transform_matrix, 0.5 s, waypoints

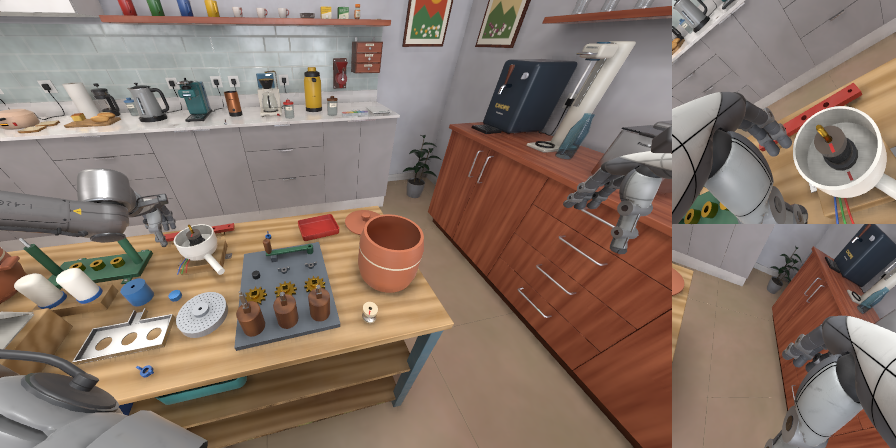R 567 -291 372, 0 0 -100, 100 0 0, 104, tips 9 -10 133, 25 112 135, 7 113 135, -11 113 131. L 478 663 165, 0 0 -100, -76 -65 1, 62, tips 12 -12 134, 26 -90 135, 7 -91 135, -11 -44 71. Base. Head 18 38. Camera 136 27 611, 75 24 -62, 31 -95 0
right matrix: -0.001 1.000 -0.003 0.567 1.000 0.001 -0.001 -0.291 -0.001 -0.003 -1.000 0.372; gripper: 0.104; thumb: 0.009 -0.010 0.133; index: 0.025 0.112 0.135; middle: 0.007 0.113 0.135; ring: -0.011 0.113 0.131
left matrix: 0.649 -0.761 -0.005 0.478 -0.761 -0.649 -0.005 0.663 0.001 0.007 -1.000 0.165; gripper: 0.062; thumb: 0.012 -0.012 0.134; index: 0.026 -0.090 0.135; middle: 0.007 -0.091 0.135; ring: -0.011 -0.044 0.071
base: 0.000 0.000 0.000
head: 0.313 0.665

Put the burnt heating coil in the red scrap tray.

right matrix: -0.001 1.000 -0.003 0.567 1.000 0.001 0.001 -0.291 0.001 -0.003 -1.000 0.372
left matrix: 0.649 -0.761 -0.001 0.535 -0.761 -0.649 -0.002 0.643 0.001 0.002 -1.000 0.170; thumb: 0.012 -0.011 0.134; middle: 0.007 -0.090 0.135
